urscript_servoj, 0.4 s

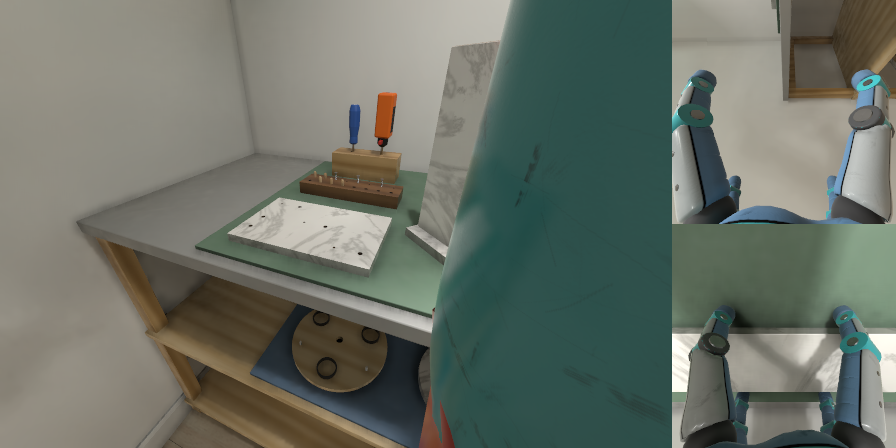R joints -13 100 -59 51 -22 50 142, 72 -834 21, 0 -2 -100, 81 -59 1, 126, tips 0 -72 123, 72 0 123, 0 72 123, -72 0 123. L joints 4 26 -46 91 14 17 52, 416 69 -17, 70 -72 2, -49 -50 -71, 126, tips 0 86 115, 86 0 115, 0 -86 115, -86 0 115. Torso joints 491. Base. Head -59 30. Camera 122 -78 269, 44 -74 -50, -86 -51 0
servoj([-0.2336, 1.7400, -1.0362, 0.8976, -0.3798, 0.8712, 2.4700]) # right
rq_move(0) # right
set_thumb([0.000, -0.072, 0.123]) # right
set_index([0.072, 0.000, 0.123]) # right
set_middle([0.000, 0.072, 0.123]) # right
set_ring([-0.072, 0.000, 0.123]) # right
servoj([0.0752, 0.4580, -0.8028, 1.5805, 0.2487, 0.2972, 0.9010]) # left
rq_move(0) # left
set_thumb([0.000, 0.086, 0.115]) # left
set_index([0.086, 0.000, 0.115]) # left
set_middle([0.000, -0.086, 0.115]) # left
set_ring([-0.086, 0.000, 0.115]) # left
set_torso([0.491])
set_base([0.000, 0.000, 0.0000])
set_head([-1.0313, 0.5251])

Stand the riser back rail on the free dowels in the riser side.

servoj([-0.2334, 1.7423, -1.0361, 0.8975, -0.3789, 0.8715, 2.4701]) # right
rq_move(41) # right
set_thumb([0.000, -0.061, 0.124]) # right
set_index([0.057, 0.000, 0.123]) # right
set_middle([0.000, 0.057, 0.123]) # right
set_ring([-0.058, 0.000, 0.123]) # right
